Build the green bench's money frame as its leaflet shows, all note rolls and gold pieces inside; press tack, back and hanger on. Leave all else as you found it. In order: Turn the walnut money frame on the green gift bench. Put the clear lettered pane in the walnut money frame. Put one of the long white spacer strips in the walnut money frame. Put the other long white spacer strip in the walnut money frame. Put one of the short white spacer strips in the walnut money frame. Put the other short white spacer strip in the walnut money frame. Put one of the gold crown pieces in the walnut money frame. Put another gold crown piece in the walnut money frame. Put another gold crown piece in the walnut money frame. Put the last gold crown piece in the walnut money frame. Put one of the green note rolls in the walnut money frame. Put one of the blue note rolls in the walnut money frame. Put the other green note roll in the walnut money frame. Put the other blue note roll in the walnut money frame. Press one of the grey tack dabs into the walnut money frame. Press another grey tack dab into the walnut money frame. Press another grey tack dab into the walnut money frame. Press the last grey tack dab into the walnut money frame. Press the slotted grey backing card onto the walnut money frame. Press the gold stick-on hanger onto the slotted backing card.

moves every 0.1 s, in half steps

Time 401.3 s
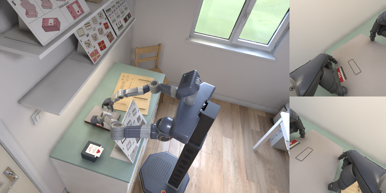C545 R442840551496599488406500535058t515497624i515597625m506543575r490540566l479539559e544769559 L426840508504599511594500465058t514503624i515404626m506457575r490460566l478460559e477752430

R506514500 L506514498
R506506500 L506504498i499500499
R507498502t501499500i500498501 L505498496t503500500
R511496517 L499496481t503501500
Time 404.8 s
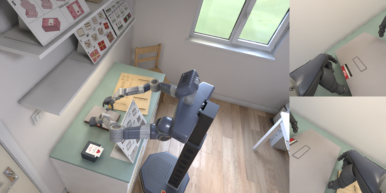C545 R443839555495599489406499534052t516500625i516592626m506543573r490540565l479539559e546768563 L424839504503599512594501465057t516502625i515404625m506457575r490460566l478460559e478751425

Rl500500501 L503496501
Lt499500500
Li501500500
hold
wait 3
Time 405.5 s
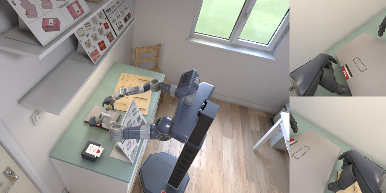C545 R443839555495599489406499534058t515497624i515596626m506543574r490540566l479539560e546768563 L424839504503599512594501465057t515503625i515404626m506457575r490460566l478460559e478751425

R506502500 L503504497
R506506500 L504508494e500502504
R506508498 L504508494
R504506499 L504506499
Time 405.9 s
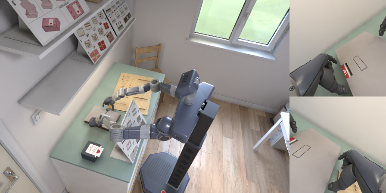C545 R443840554495599489406499534058t515497624i515596626m506543574r490540566l479539560e546769563 L424840503503599512594501465057t515503625i515404626m506457575r490460566l478460559e478751425

R504506500 L504508500
R504506499 L503506501
R503504497 L503502503
R502500495 L504498505
